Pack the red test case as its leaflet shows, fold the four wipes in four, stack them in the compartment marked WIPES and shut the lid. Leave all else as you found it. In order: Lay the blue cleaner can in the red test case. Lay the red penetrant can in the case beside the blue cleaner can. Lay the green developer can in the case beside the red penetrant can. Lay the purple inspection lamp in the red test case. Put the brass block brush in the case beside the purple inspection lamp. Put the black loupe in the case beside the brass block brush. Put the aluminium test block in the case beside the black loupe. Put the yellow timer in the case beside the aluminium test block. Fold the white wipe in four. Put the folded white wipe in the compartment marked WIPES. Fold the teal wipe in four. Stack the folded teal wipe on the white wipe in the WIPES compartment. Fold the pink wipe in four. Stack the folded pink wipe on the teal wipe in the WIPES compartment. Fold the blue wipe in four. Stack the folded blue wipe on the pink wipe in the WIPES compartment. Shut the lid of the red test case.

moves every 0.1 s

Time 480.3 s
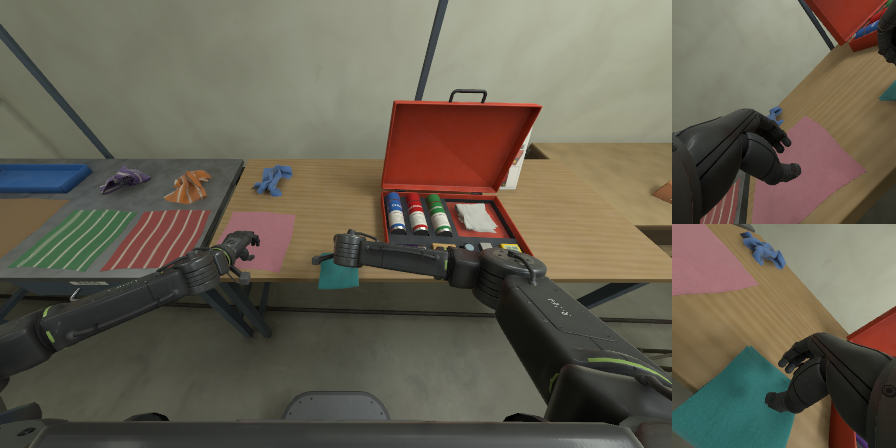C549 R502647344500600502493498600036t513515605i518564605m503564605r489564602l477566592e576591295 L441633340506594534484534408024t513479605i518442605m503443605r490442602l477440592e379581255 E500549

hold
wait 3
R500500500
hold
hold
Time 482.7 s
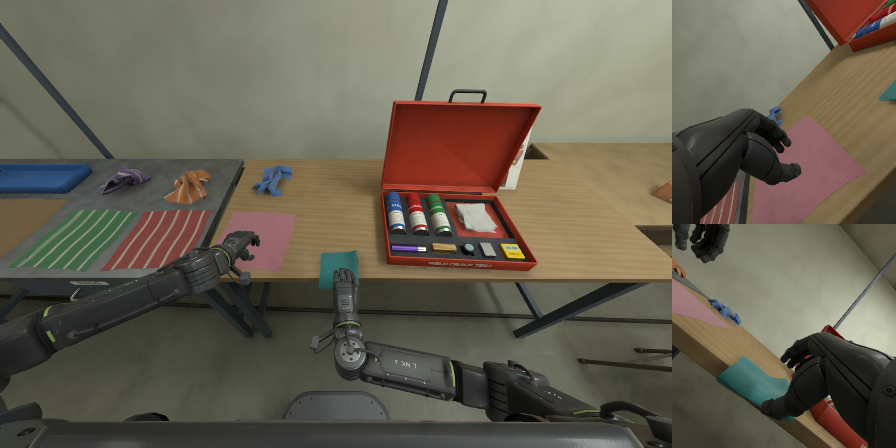C549 R501648320496570572497428570055t512505605i518573605m503573605r489574602l477575592e577622254 L441633341506594534484534408024t513479605i518442605m503443605r490442602l477440592e379581255 E500549

R501519488519500501500e487511474
R500521494518500501500e484509480
R500522499516500501500e481508486
R500521503515499501500e479507490
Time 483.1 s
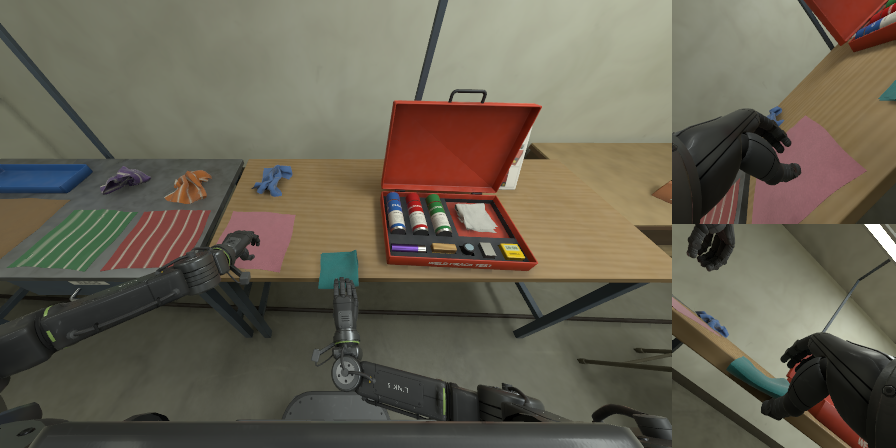C549 R501654318496555583498417555055t512505605i518573605m503573605r489574602l477575592e572625247 L440633341506594534484534408024t513479605i518442605m503443605r490442602l477440592e379581256 E500549

R500518506512499500500e480505495
R500514509509499500500e482504499
R501509513505500500500e485502502
R501504515e489502503
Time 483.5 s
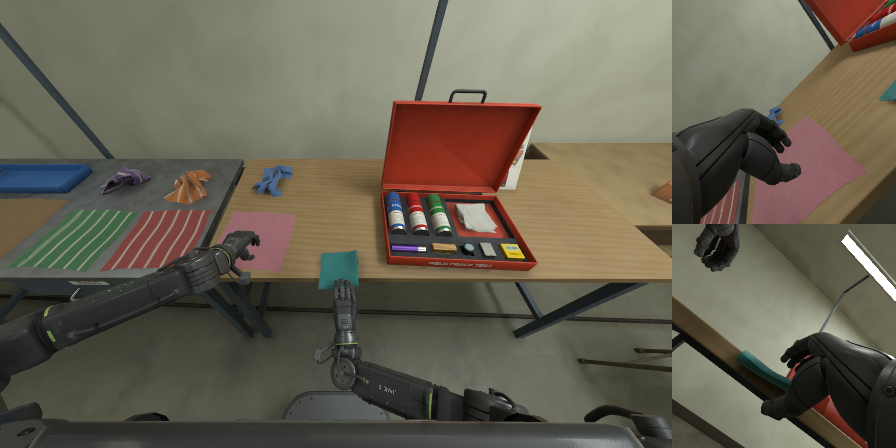C549 R501660321495543590497410543055t512505605i518573605m503573605r489574602l477575592e566627246 L441633341506594534484534408024t513479605i518442605m503443605r490442602l477440592e379581255 E500549

R501501517e491501504
R501500517e492501504
R501499518e492501504
R501499517e492501504
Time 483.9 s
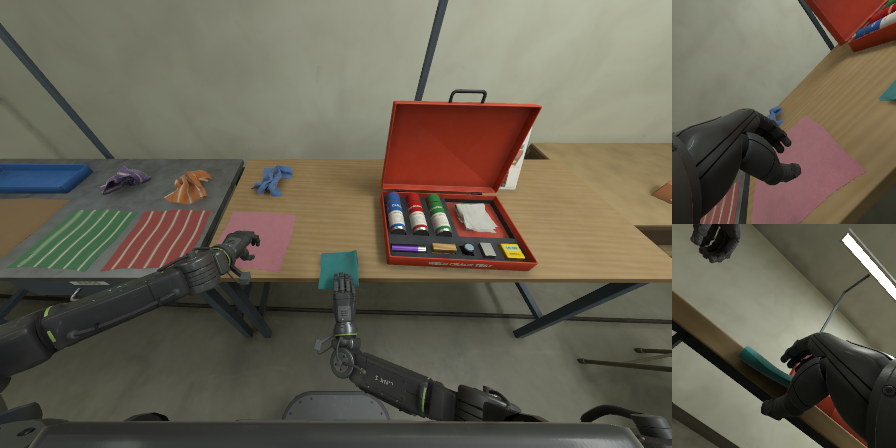C549 R501660327495543590498410542055t512505605i518573605m503573605r489574602l477575592e563627247 L441633341506594534484534408024t513479605i518442605m503443605r490442602l477440592e379581255 E500549

R501500514
R501499511
hold
R501499503
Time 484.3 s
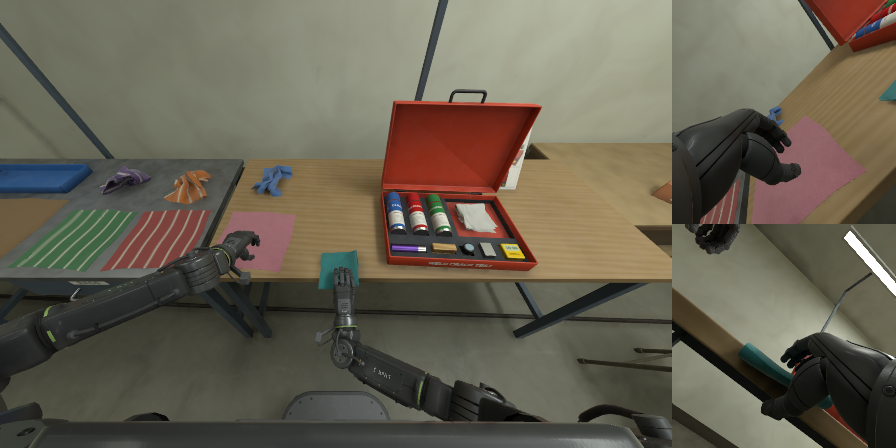C549 R501660331495543590498410543055t512505605i518573605m503573605r489574602l477575592e562627248 L441633341506594534484534408024t513479605i518442605m503443605r490442602l477440592e379581255 E500549

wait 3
R501499500
hold
R500496501
R500494500
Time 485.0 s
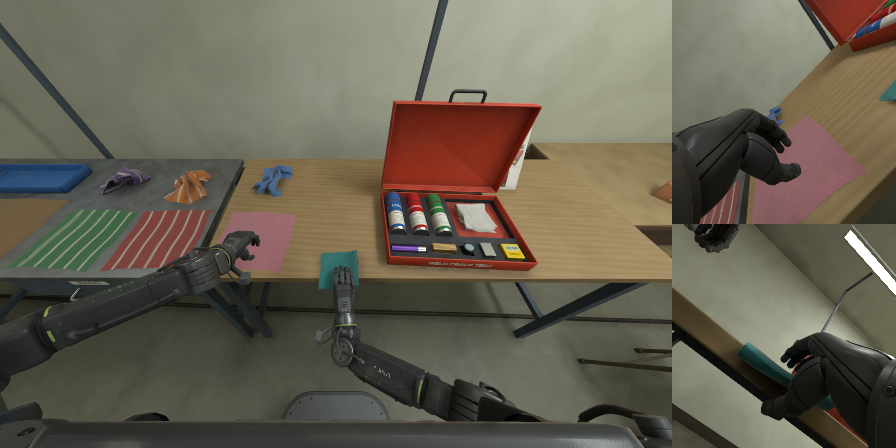C549 R501660332495543590497410543055t512505605i518573605m503573605r489574602l477575592e562627249 L441633341506594534484534408024t513479605i518442605m503443605r490442602l477440592e379581255 E500549

R500491500
R501490499501500501500
R501489499
R501489499
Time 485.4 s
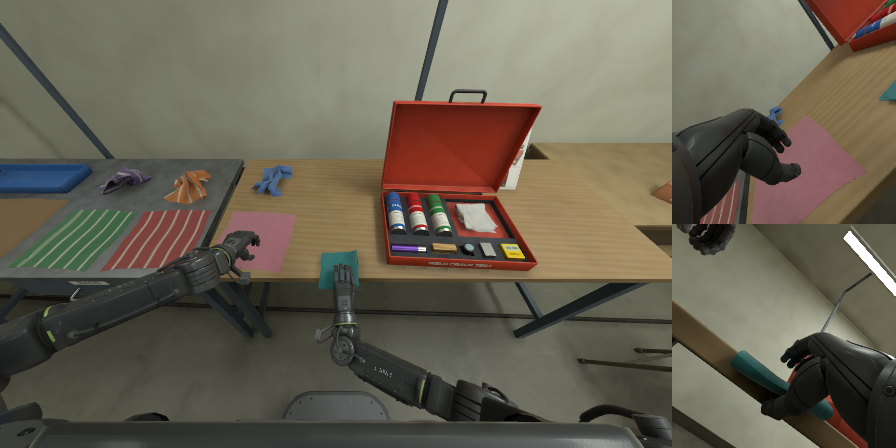C549 R501657332495542590498409542055t512505605i518573605m503573605r489574602l477575592e563627248 L441633341506594534484534408024t513479605i518442605m503443605r490442602l477440592e379581255 E500549

R500489499
R500490499
R501490498
R501490497
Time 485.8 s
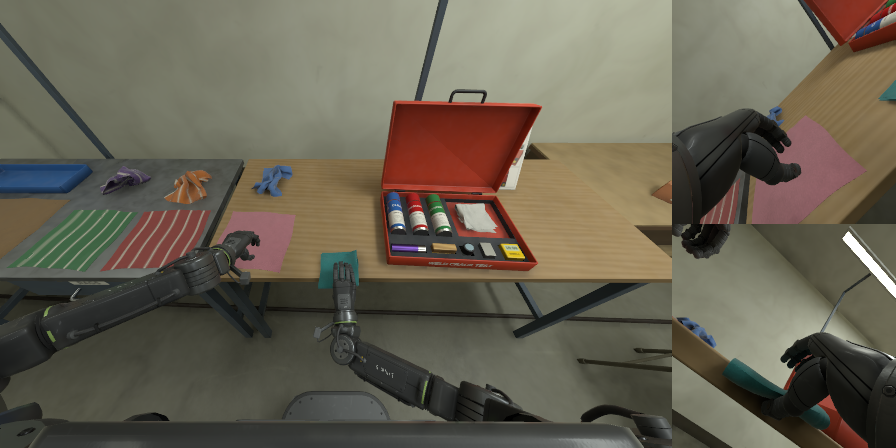C549 R501654332495542591498409542055t512505605i518573605m503573605r489574602l477575592e564627248 L441633341506594534484534408024t513479605i518442605m503443605r490442602l477440592e379581255 E500549

R501491497
R501493497t500503500i500496500m500497500r500497500l500497500
R501496498500500500500t500505500i500494500m500495500r500495500l500495500
R501500498t500505500i500494500m500495500l500495500
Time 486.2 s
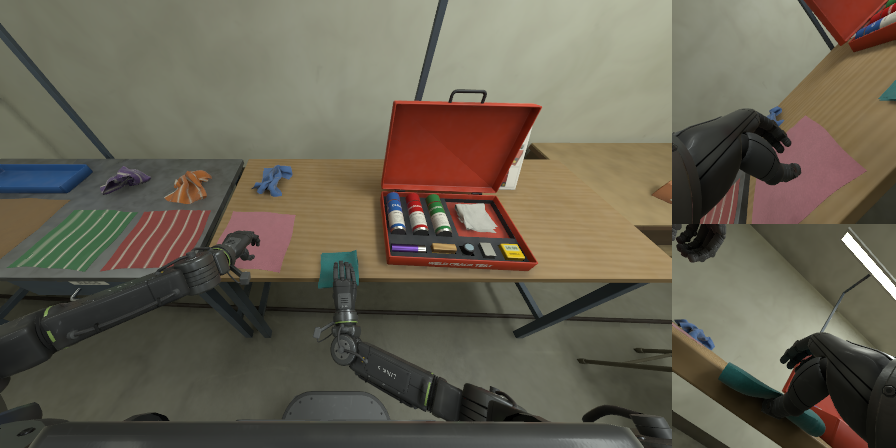C549 R501651331495542591498409542050t513507605i518570605m503571605r489571602l477572592e565627247 L441633341506594534484534408024t513479605i518442605m503443605r490442602l477440592e379581255 E500549

R501502497t500505500i500495500m500495500r500495500l500495500
R500503497t500504500i500495500m500495500r500495500l500495500
R500503497t500504500i500495500m500495500r500495500l500495500
R501503497t500504500i500496500m500495500r500495500l500495500
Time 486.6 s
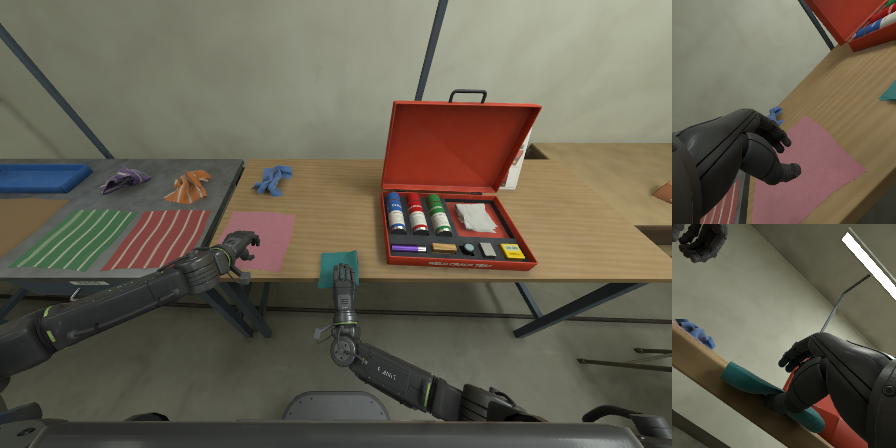C549 R501652331495542591498409542040t513512605i518564605m503565605r489566602l477566592e565627247 L441633341506594534484534408024t513479605i518442605m503443605r490442602l477440592e379581255 E500549

R501503497t500504500i500496500m500495500r500495500l500495500
R501503497t500504500i500496500m500495500r500494500l500495500
R501503498t500504500i500496500m500495500r500494500l500495500
R501503498t500505500i500496500m500495500r500494500l500495500
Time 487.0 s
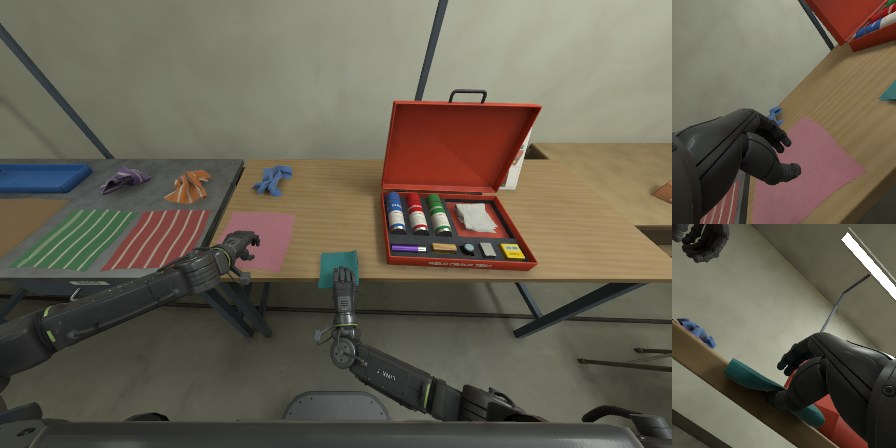C549 R501653330495542591498409542028t513517605i518558605m504558605r489558602l477559592e565627247 L441633341506594534484534408024t513479605i518442605m503443605r490442602l477440592e379581255 E500549

R501503498t500505500i500496500m500495500r500494500l500495500
R501503497t500505500i500496500m500495500r500494500l500495500
R501504497t500505500i500496500m500495500r500494500l500495500
R501504497t500505500i500496500m500495500r500494500l500495500
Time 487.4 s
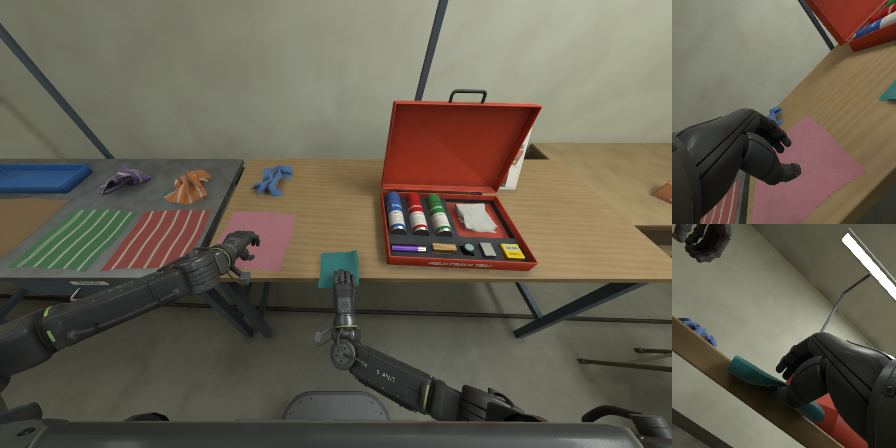C549 R501655330495542591498409542017t513523605i518553605m504552605r489550603l477553592e565627246 L441633341506594534484534408024t513479605i518442605m503443605r490442602l477440592e379581255 E500549

R501504498t500505500i500496500m500495500r500494500l500495500
R501503498t500505500i500496500m500495500r500494500l500495500
R501503498t500505500i500496500m500495500r500494500l500495500
R501503497t500506500i500496500m500495500r500494499l500495500
